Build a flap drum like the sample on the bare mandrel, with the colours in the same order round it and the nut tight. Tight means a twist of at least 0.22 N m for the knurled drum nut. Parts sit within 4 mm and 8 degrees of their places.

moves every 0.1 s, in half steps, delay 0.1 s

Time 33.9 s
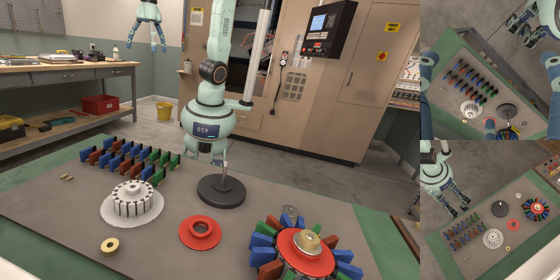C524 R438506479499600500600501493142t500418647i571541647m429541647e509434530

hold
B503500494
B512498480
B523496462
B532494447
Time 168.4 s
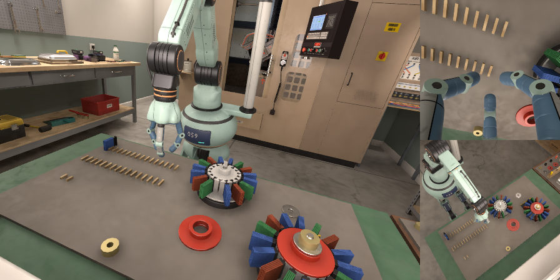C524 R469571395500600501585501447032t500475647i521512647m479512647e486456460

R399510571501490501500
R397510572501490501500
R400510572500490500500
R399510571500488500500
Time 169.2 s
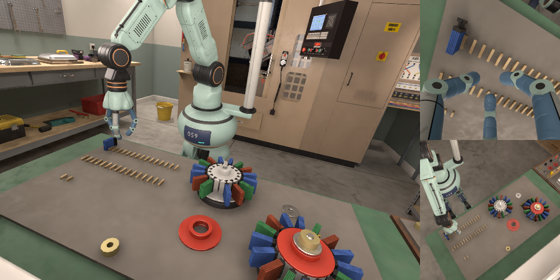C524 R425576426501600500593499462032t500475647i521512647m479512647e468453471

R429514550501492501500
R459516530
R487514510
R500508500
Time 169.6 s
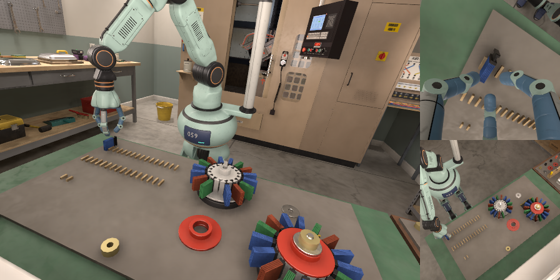C524 R412580435500600500594500467032t500475647i521512647m479512647e460455474

hold
hold
hold
R497518497
R497536494t500506500i495497500m504497500
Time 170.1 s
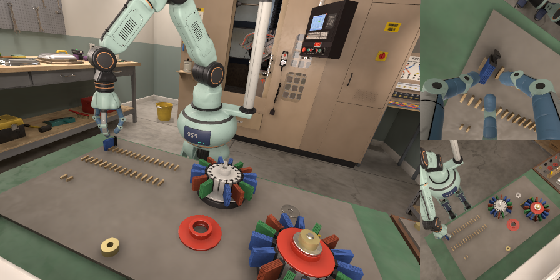C524 R413580435500600500594500466032t500475647i521512647m479512647e460456473

R497540494
R499534496t500506500i495497500m504498500
R499518499t500506500i495497500m505498500
Rt500506500i495497500m505498500
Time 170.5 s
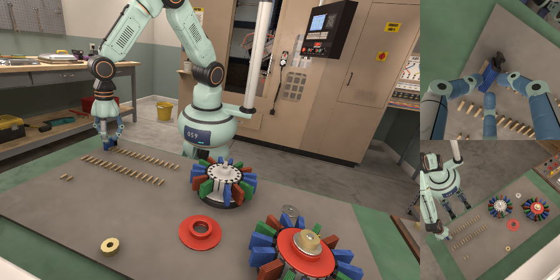C524 R412588434500600500594500467022t500481647i516510647m483510647e457460470

Rt500501500i495497500m504497500
Rt500500499i499499499m505497500
Rm505496500
Rt500510496i491494495m507495496
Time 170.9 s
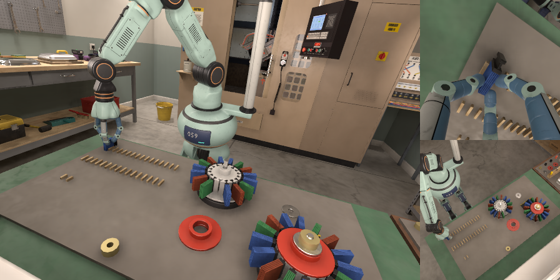C524 R412588434500600500594500466016t500482647i513508647m487508647e456460470

Rt500522489i477486485m520488485
R500492500t500531481i467479472m530481472
R500476500t500533478i470478471m529479471
R519466488i473479474m526480474
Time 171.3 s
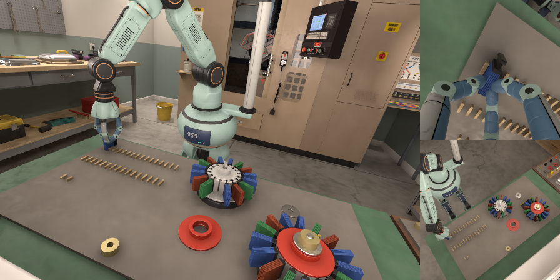C524 R412587434500600500594500466006t500485646i505507644m494507644e457459471

R556472463i475478474m528480472
R585478442t500531479
R600480431501498501500
R604480430i475477474
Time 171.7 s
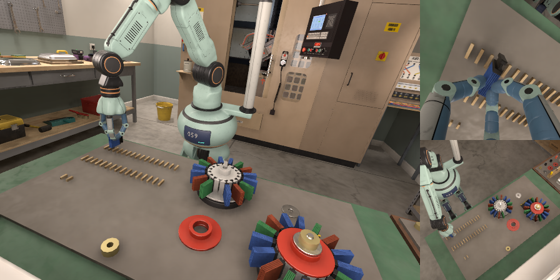C524 R425581425499600500594501467005t500486646i505507644m494507644e467455469

R603480431500498500500i471479471
R600480431500496500500
R600482431
R604482430501498499500
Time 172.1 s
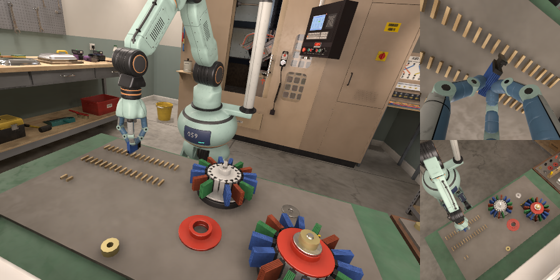C524 R444577411498600501595502468005t500486646i505507644m494507644e475454466

R603480428
R601480429500498500500
R601480429500496500500
R600482431
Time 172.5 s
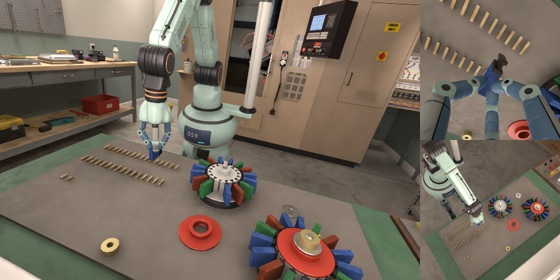C524 R469572394497600502595503470005t500486646i504507644m494507644e486456459

R603484431
R601486429500498500500
R603490428500496500500
R601496429
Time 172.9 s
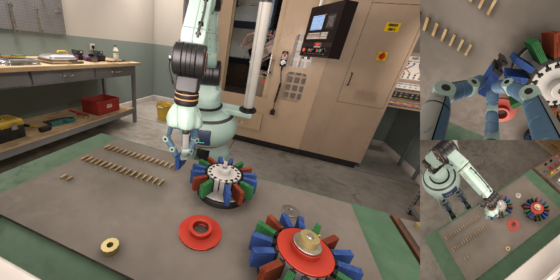C524 R489569381497600502596503471005t500486646i504507644m494507644e493461453

R597500434499498499500
R582502444
R553502463500498500500
R530500480
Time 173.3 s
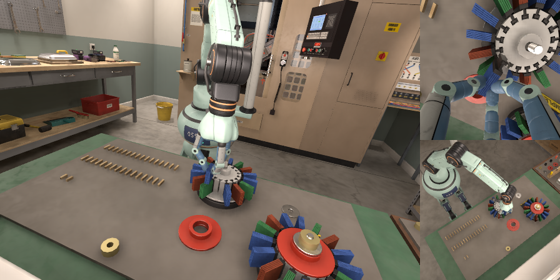C524 R511569366497600502596504473005t500486646i504507644m494507644e504472443

hold
R501500499499500499500
hold
hold
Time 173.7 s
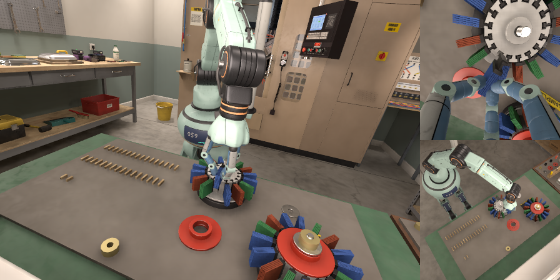C524 R513569364497600502596503474005t500486646i504507644m494507644e505473442

R499504501499498501500
R500508503499494501500
R500508503
R500508500
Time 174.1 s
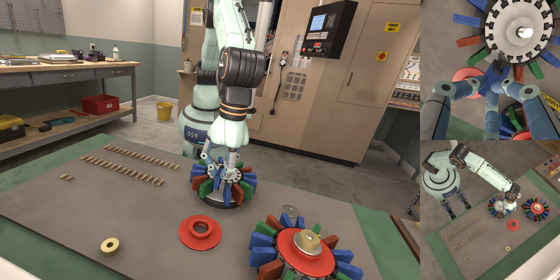C524 R513570364497600501597504476005t500486646i504507644m494507644e505473443

R499512499
R500514500
R500510500
hold
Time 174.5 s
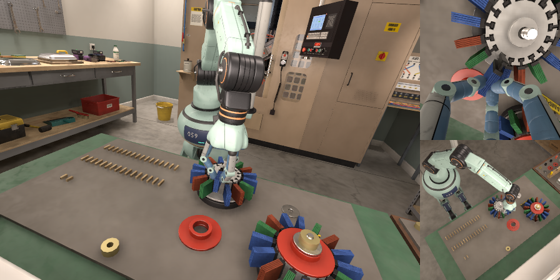C524 R513572364497600501597504476005t500486646i504508644m494507644e505474442

hold
hold
R497514500500508500500
R496528501500516500500
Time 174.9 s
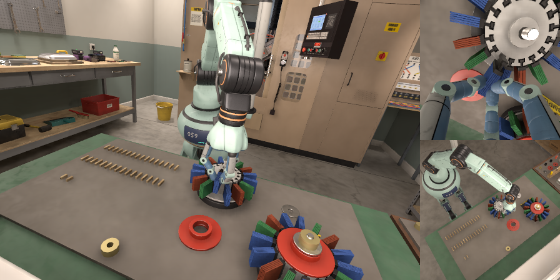C524 R513573364497600501596504474005t500486646i504508644m494507644e505474441

R496534501500516500500
R496530501501514499500t500524486i478483480m522484481
R496524501t500509496i492494495m508494495
R499514501500502500500t500499500i501500500m499500500
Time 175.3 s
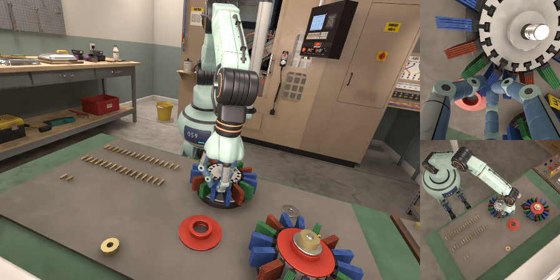C524 R512580365497600502593503464006t500485646i505508644m494507644e504477440

R500508500t500497500i503501500m497501500
R500502500t500496500i504502500m497502500
hold
Rt500498499
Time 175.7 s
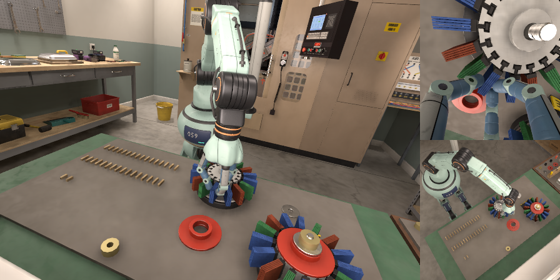C524 R512581365497600502593503464013t500481647i507509644m491509644e504478439

hold
hold
hold
R500478500i502501500
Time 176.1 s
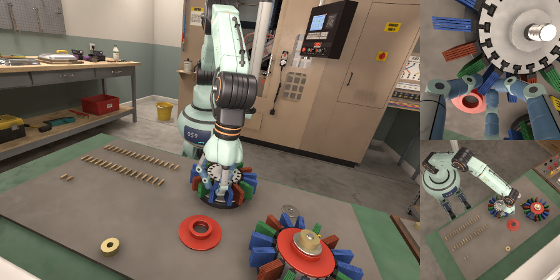C524 R512581365497600502593503464015t500480646i508510644m490510644e504477439

R499456496t500494501i510504501m492503501
R491448476t500482501i522509502m480509502
R480458453499500499500t500481501i523510502m477510502
R470482424497502497500t500486500i518507501m482508501
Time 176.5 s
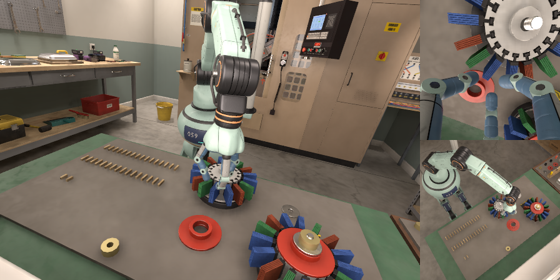C524 R510572361497600502593503465038t500469647i521515646m479514646e504476440

R464512410497502497500m490504500
R471546431497500497500i504501500
R483568458t500499500
R492556483
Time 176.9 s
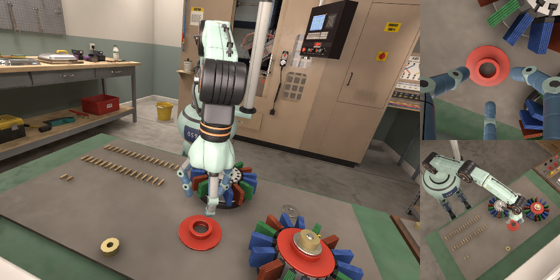C524 R504577346500600501593501464063t500460647i534520646m466520646e501494431

R497536494m499500500
R499516499
R500506500
hold
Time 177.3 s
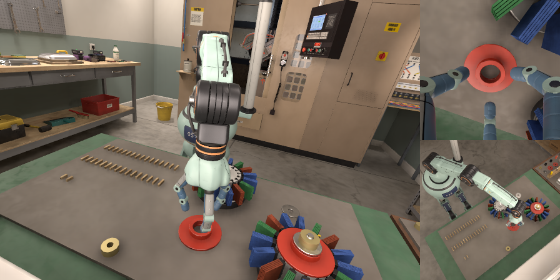C524 R503584345500600500593500464064t500460647i534520646m465520646e501501429

hold
hold
R501514499
R500530497
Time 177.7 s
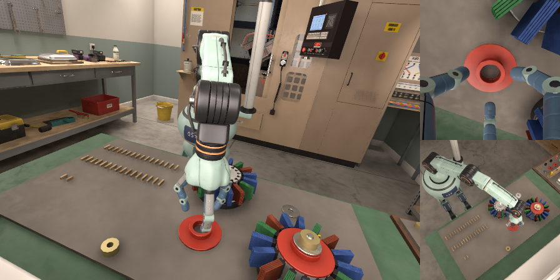C524 R504584344500600500593500464064t500460647i534520646m465520646e501500429

R500538497
R500536497t500505500i496498500m504498500
R501530499
R500524500t500505500i496498500m504498500
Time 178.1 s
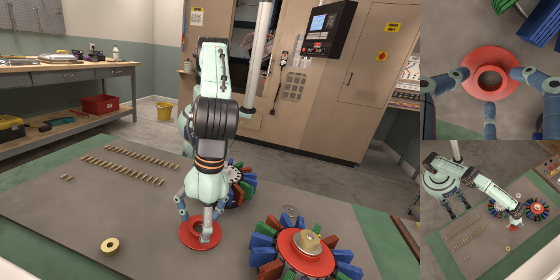C524 R504592344500600500593500464058t500463647i532519646m467519646e501506427

Rt500505500i497498500m504498500
Rt500505500i497498500m504498500
Rt500505500i497498500m504498500
Rt500500499i501500500m504498500
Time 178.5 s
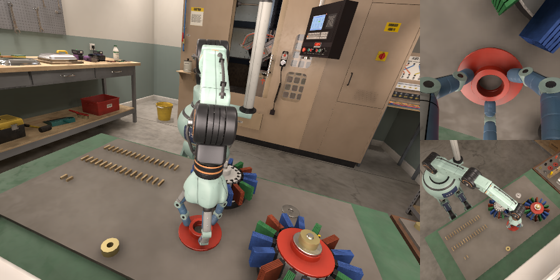C524 R504593344500600500593500464051t500467647i530518646m471517647e501506427

Rt500506498i493496498m507496498
Rt500519493i478487491m521487491
Rt500531487i465479480m533480480
Rt500533484i462477476m537478476
hold
R500496500
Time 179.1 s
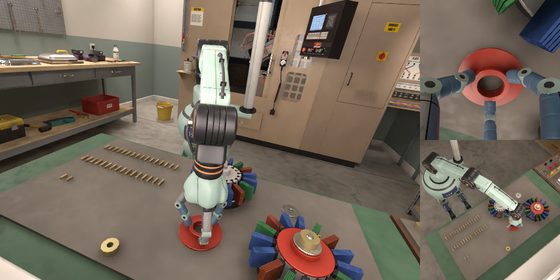C524 R504594344500600500593500464047t500469646i528517646m473516646e501506427

R500486500
R500462500t500531485
R500428500
R504404510
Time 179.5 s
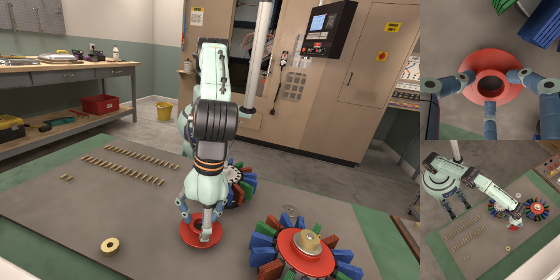C524 R504590344500600500593500464047t500470646i528517646m473516646e501504428

R509402527
R520414553
R530432582
R538444604
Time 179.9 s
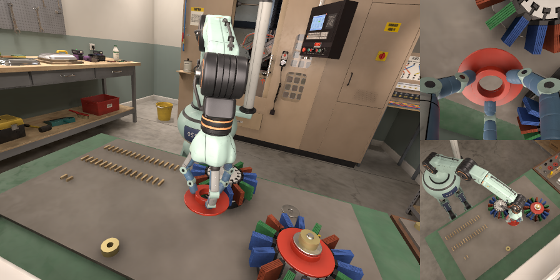C524 R507569352500600499593500464047t500470646i528517646m473516646e502479438

R542456614501500499500
R539468612
R535484602
R527498581
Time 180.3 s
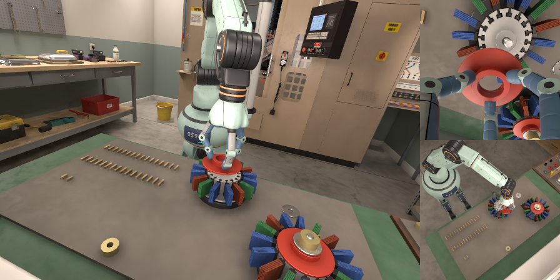C524 R514561373500600499593499464047t500470646i528517646m473516646e503462451

R514510541
R505514514
hold
hold
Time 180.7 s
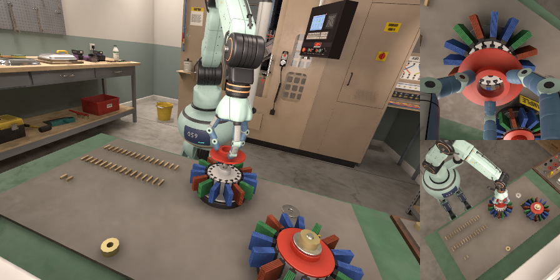C524 R518562384500600500593500464047t500470646i528517646m473516646e504456458

hold
R499518499
R499536499
R499542499i464476476m537479476
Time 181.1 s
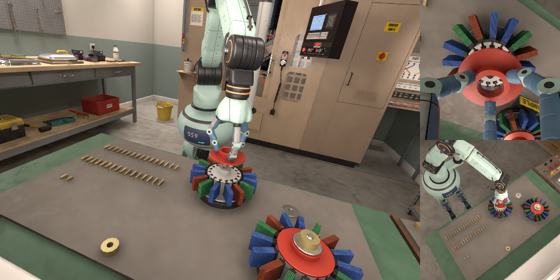C524 R518564384500600500593500464047t500470646i528517646m473516646e504457457

R499538501
R499528501
R500518500
R500510500
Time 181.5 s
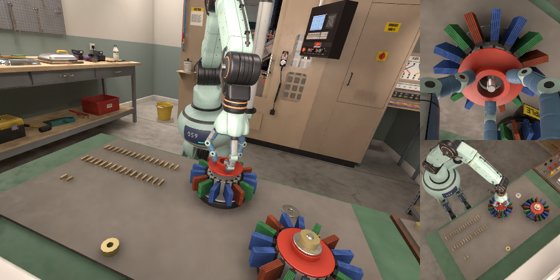C524 R518572384500600500593500464047t500470646i528517646m474516646e504460454

hold
hold
R500498500
R500500500
R500510500
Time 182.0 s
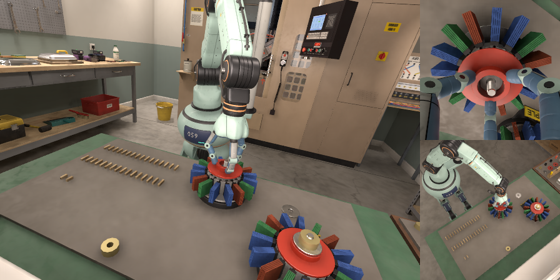C524 R518573384500600500593500464047t500470646i528517646m474516646e505460453

R500520500
R500516500
hold
hold
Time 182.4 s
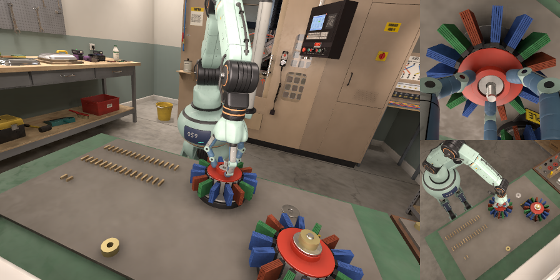C524 R518576384500600500593500464047t500470646i528517646m474516646e505461452

R500500500t500526488i469479483m531482483
Rt500517494i473482488m527484488
Rt500497503i496495502m504497502
Rt500466505i526514505m473515505
Rt500458503i535520502m464520503
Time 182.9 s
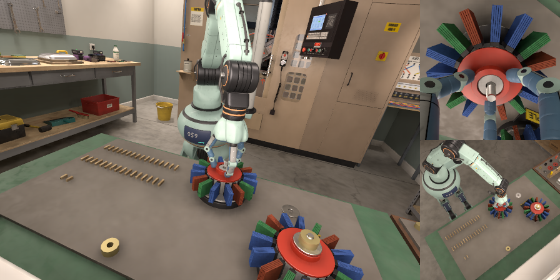C524 R518576383500600500593500464050t500466648i530516648m473516648e505461452

Rt500462499i534521499m464521500
Rt500477495i524515495m474515496
Ri513508496m485509495
Rt500493498m491505497
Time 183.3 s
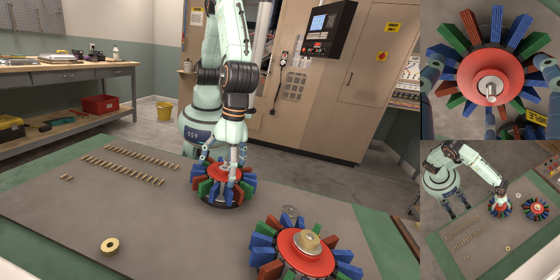C524 R518576383500600500593500464135t500423648i565538648m436537649e505462452

Rt500496499i504502499
hold
R501498499t500504500i496498500m504498500
R509482497t500513500i490494500m510494500
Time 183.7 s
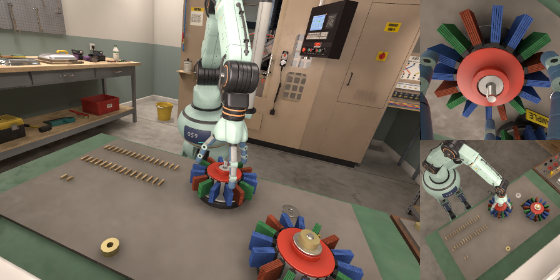C524 R518576384500600500593500464142t500418647i571541647m429541647e505462452

R520464495i490494500m510494500
R541452489t500510499i491495499m509495499
R560448482t500506500i491495500m509495500
R574464477t500505500i490494500m510494500
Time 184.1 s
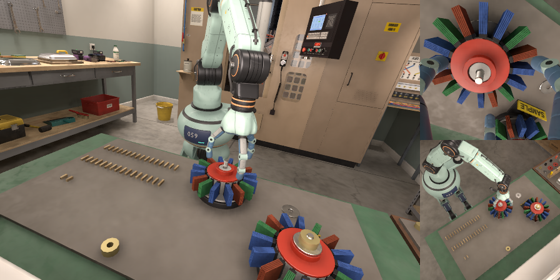C524 R526566381500600500593500464117t500433647i557533647m443533647e508460454

R580486474t500505500i490494500m510494500
R580512474t500506500i490494500m510494500
R576532475t500507500i490494500m510494500
R573544478t500508500i490494500m510494500
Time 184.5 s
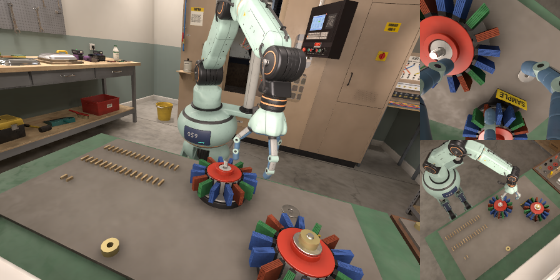C524 R541567376500600500593500464097t500439647i547527647m453527647e514464451

R573550478t500509500i490494496m510494496
R570554478t500509500i490494492m510494492
R567556481t500509500i492496492m508496492
R563560482t500509498i496498494m504498494
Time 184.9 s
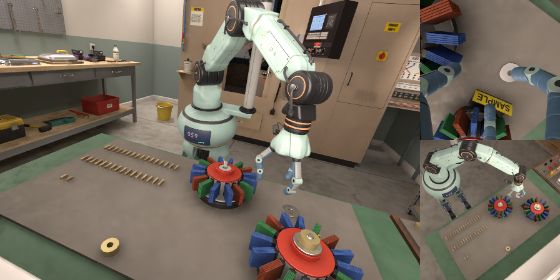C524 R559579371500600500593500464067t500451647i533519640m467519640e526479442

R559560483500498500500t500512493i497499496m503498496
R543548487t500512489
R526530492t500510498i492495496m508495496
R510514496t500498502i500500499m500500499
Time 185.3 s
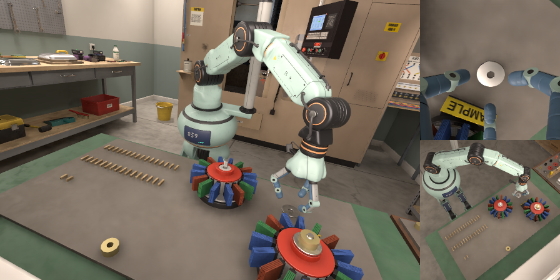C524 R568589368500600501594501465052t500465638i529517636m471517636e532491438

Rt500500499
Rt500505496i496498498m504498498
Rt500514493i486492493m514492493
R500502500t500500498i502501501m498501501
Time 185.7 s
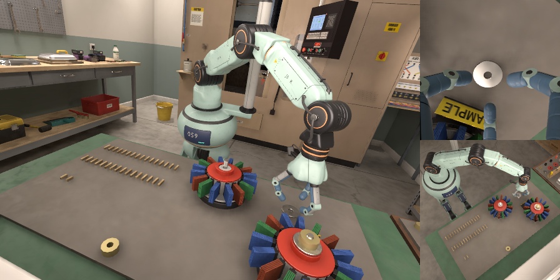C524 R569590368500600501594500465047t500467638i527516634m473515634e533492438

R497516503t500496499
R494532503t500493500
R494536503
R497532500497500500500t500502498i497498497m503499497
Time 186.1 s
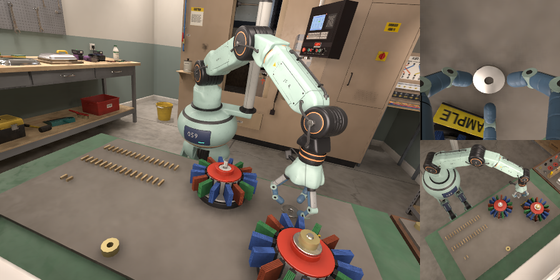C524 R568594369500600501594500465052t500466636i529517636m471517636e533493438

R499522501t500506497
R500510500t500506497m504498497
R500506500t500503498i497498499m503498499
Rt500496502i495497500m505497500
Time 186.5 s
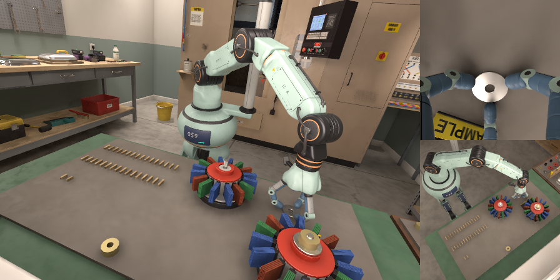C524 R568598369500600499594500465044t500471633i526515633m474515633e533495437

R500504500t500496502i499500500
Rt500498501i498499499m501499499
Rt500503498i495498497m504498497
Rt500504498m505498497
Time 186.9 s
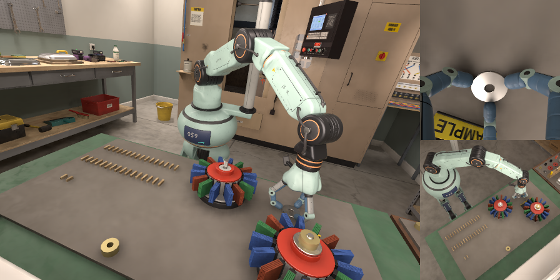C524 R568598369500600499594500465043t500469634i526514632m475514632e533495437

hold
hold
R499488501
R496470501
R479440506i494497498m505497498
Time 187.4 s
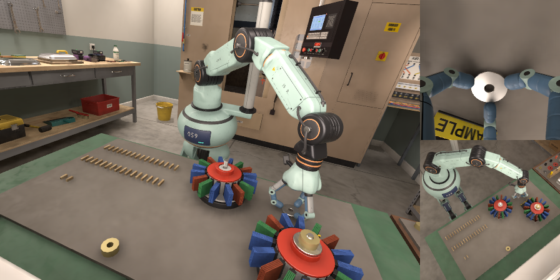C524 R567595369500600499594500465043t500469633i526514632m476514632e532493438

R457416513
R436410519
R420420523
R409436528503500500500t500503499m506498497
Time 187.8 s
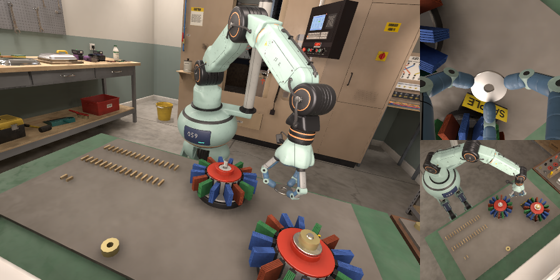C524 R557580372500600499594499465042t500469634i525514633m476513632e526480442

R403446531
R397452531
R396458532
R397474531
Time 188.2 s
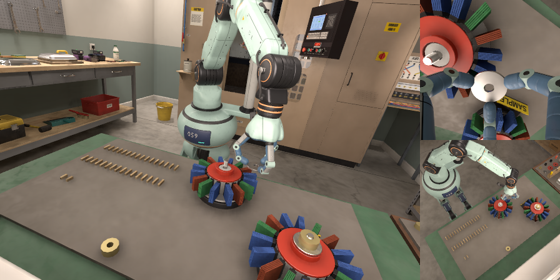C524 R536569378501600499594499465042t500469634i525514633m476514632e514465450

R403488528
R436502519
R471510510
R490510504
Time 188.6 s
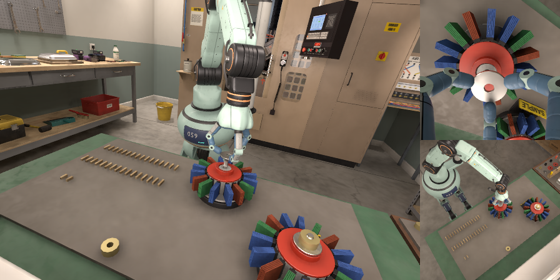C524 R519567384501600500594499465042t500469634i525514633m476514632e505458456

hold
hold
Ri493498497
R501500499
R503506497
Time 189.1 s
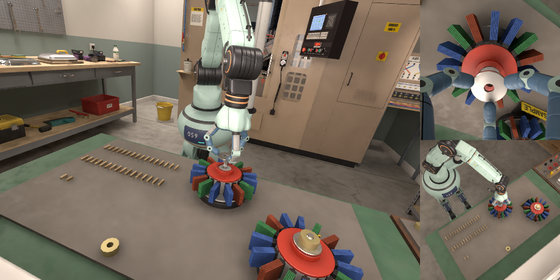C524 R518568384500600500594500465042t500469634i525514633m476514632e504458455

R503514497
R501522499
R500526500
R500526500
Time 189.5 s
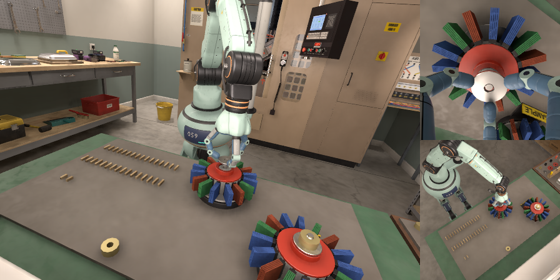C524 R519572384500600500594500465042t500469634i525514633m476514632e505460453

R500522500
R500514500
hold
hold
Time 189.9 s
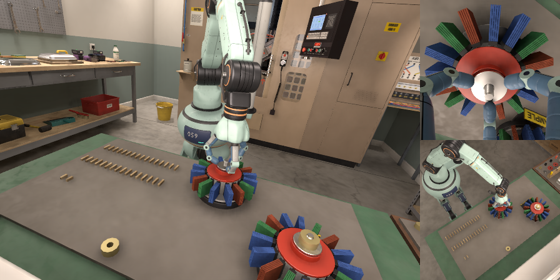C524 R519575383500600500594500465042t500469634i525514633m476514632e505461452

hold
Rt500501499i496499498m503499499
R500498500t500499500i499500500m501500500
R500496500t500498503i502501500m498501500
R500490500t500497504i504502501m496502500
R500480500t500498502i505503503m494503503
R500472500t500500499
